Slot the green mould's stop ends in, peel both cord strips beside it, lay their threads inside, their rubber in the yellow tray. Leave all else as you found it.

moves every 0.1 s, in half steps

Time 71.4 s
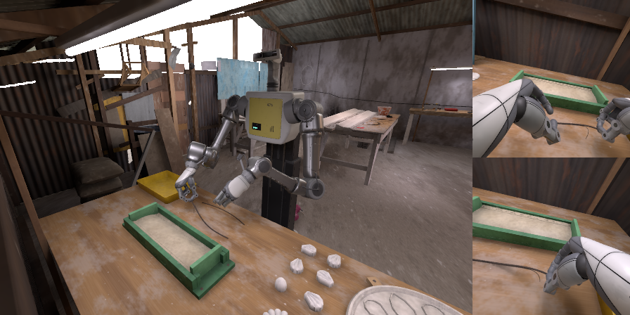C519 R447625462533592480419517444000t519546623i520557624m507548568r489546560e458613566 L478614443434571525535500594004t517464622i519435624m507453581r489457571e591623485

R515474517482506469500t504530481e503512528
R511478512485506476500t504530481e492504524
R507486510491504482500t504530481e487500518
R505492504495502489500t504530481e492500511
R504496503t504530481
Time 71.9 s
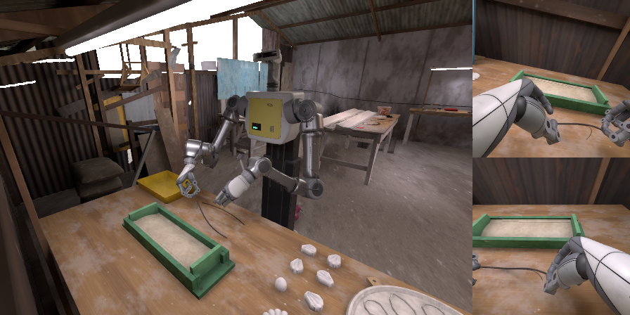C519 R450621464547583470420525446000t519546623i520557624m507548568r489546560e457614571 L478614443434571524535500594004t517464622i519435624m507453581r489457571e591623485

R503496501499500498500t504530481
R501498502t504530481
Rt504530481
Rt504530481
Rt504530481
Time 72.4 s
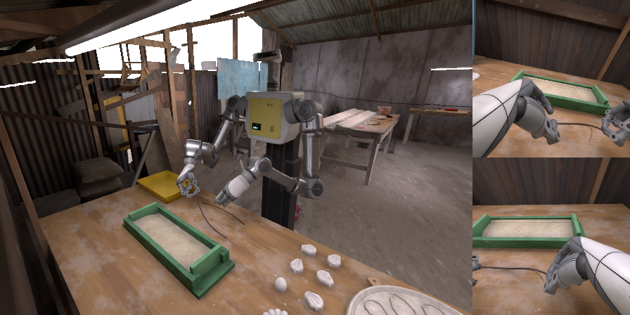C519 R450621464547583470420526446000t519546623i520557624m507548568r489546560e457614571 L478614443434571524535500594004t517464622i519435624m507453581r489457571e591623485

Rt504530481
Rt504530481
Rt504530481
Rt504530481
Rt504530481 L498502505502496504500
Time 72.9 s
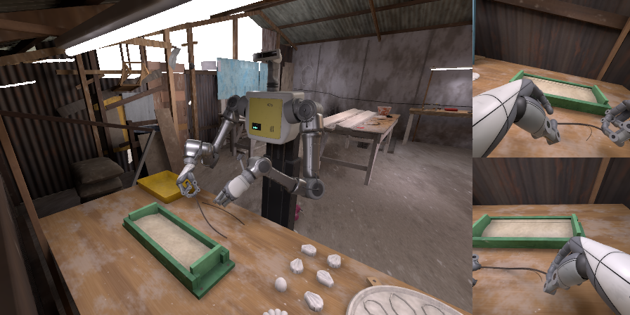C519 R450621464547583470420526446000t519546623i520557624m507548568r489546560e457614571 L478614443433571524535500594004t517464622i519435624m507453581r489457571e591623485

Rt504530481 L497506511505490509500
Rt504530481 L495510521507484514500e499516546
Rt504530481 L491514527510478520500e502516553
Rt504530481 L490520532512474523500e505516558
Rt504530481 L488520533513472525500e504514561
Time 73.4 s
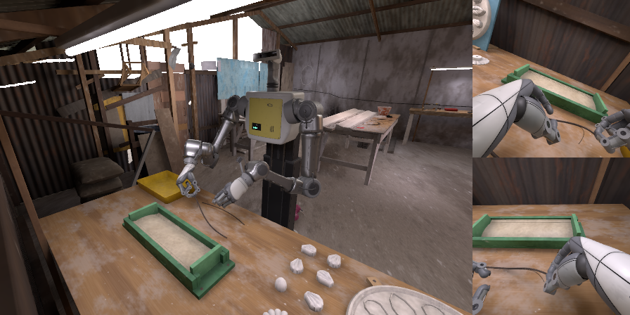C519 R450621464547583470420526445000t519546623i520557624m507548568r489546560e457615571 L475617449420558517518496598004t517464622i519435624m507453581r489457571e592627497

Rt504530481 L488520533513470525500e501512560
Rt504530481 L486520534513470525500e498508562
Rt504530481 L487522536515472524500e494508564
Rt504530481 L487522536513472525500e490506564
Rt504530481 L486522534513472525500e487504563
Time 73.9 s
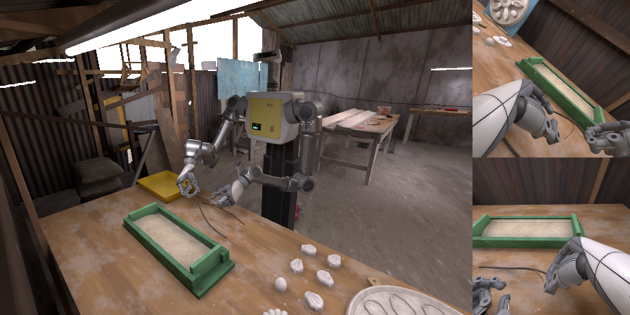C519 R450621464547583470420526445000t519546623i520557624m507548568r489546560e457614571 L471622456407538500494486599004t517464622i519435624m507453581r489457571e591629514

Rt504530481 L484522535513472525500e483500558
Rt504530481 L481520532513472525500e475498557
Rt504530481 L475520531512474523500e466498553
Rt504530481 L464520521509480518500e462498517
Rt504530481 L452516507505488511500e461498468
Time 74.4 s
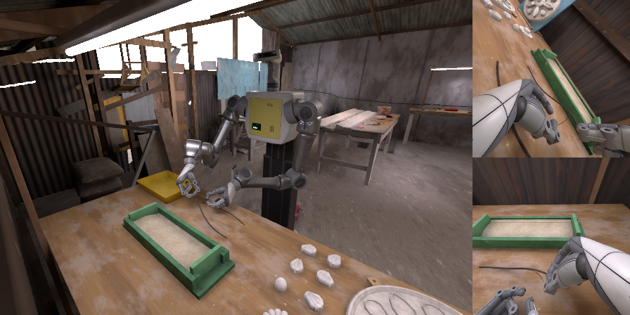C519 R450621464547583470420526445000t519546623i520557624m507548568r489546560e457614571 L463627463404521482477474594004t517464622i519435624m507453581r489457571e585629526

Rt504530481 L450512494503494505500e465498439
Rt504530481 L453510491e466496434
Rt504530481 L467506492e474496446
Rt504530481 L480502497e484496461
Rt504530481 Le494498479
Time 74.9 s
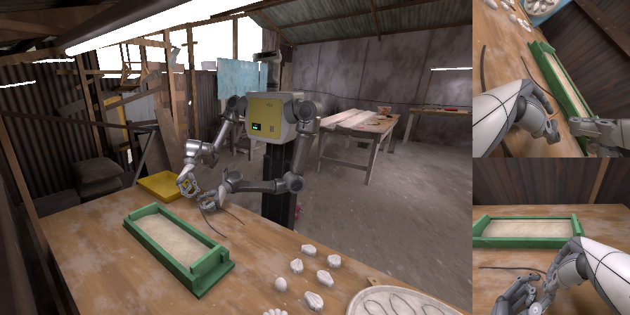C519 R450621464547583470420526445000t519546623i520557624m507548568r489546560e457614571 L453630461404520481476473593004t517464622i519435624m507453581r489457571e578628513

Rt504530481 L498498501
Rt504530481
Rt504530481
Rt504530481
Rt504530481
Rt504530481
Rt504530481 L504498500
Rt504530481
Rt504530481
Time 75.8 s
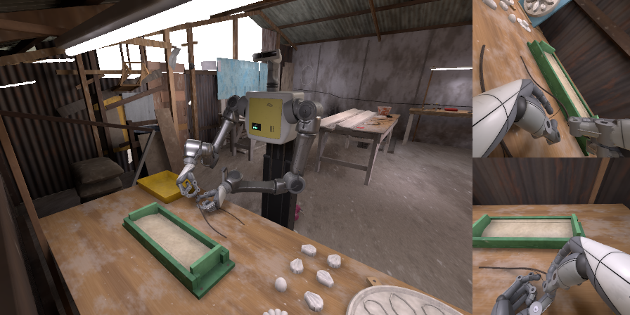C519 R450621464547583470420526445000t519546623i520557624m507548568r489546560e457614571 L453629461404520481476472593004t517464622i519435624m507453581r489457571e578628512

Rt504530481
Rt504530481
Rt504530481 Lt500497500i500502500
Rt504530481 Lt501495500i500505500
Rt504530481 Lt501495500
Rt504530481 Lt501495500i501505500
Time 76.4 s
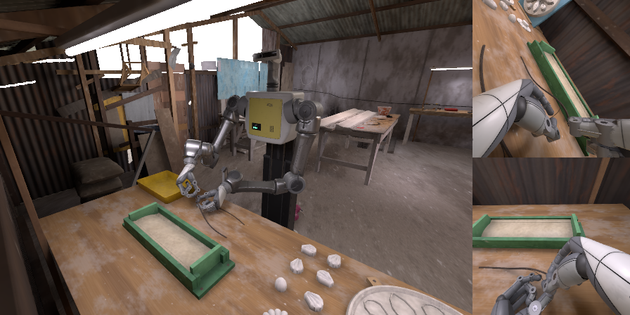C519 R450621464547583470420526445000t519546623i520557624m507548568r489546560e457614571 L453629461404520481476472593000t518460622i519439624m507454581r489457571e578628512

Rt504530481 Lt501495500i501505500
Rt504530481 Lt501495500i501505500
Rt504530481 Lt501495498i501505498m500499499
Rt504530481 Lt502485494i503514492m500500497r500500497
Rt504530481 Lt503476487i505522484m500500496
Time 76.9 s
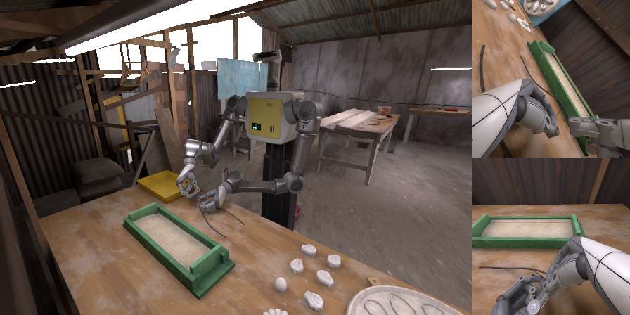C519 R450621464547583470420526445000t519546623i520557624m507548568r489546560e457614571 L453629461404520481476472593000t519455622i520444623m507453579r489456570e578628512

Rt504530481 Lt504472484i506525481r500500497
Rt504530481 Lt504472484m500500497r500500497
Rt504530481 Lt504473484m500500497r500500497
Rt504530481 Lt504473484m500500497r500500497
Rt504530481 Lt504473484m500500497r500499497
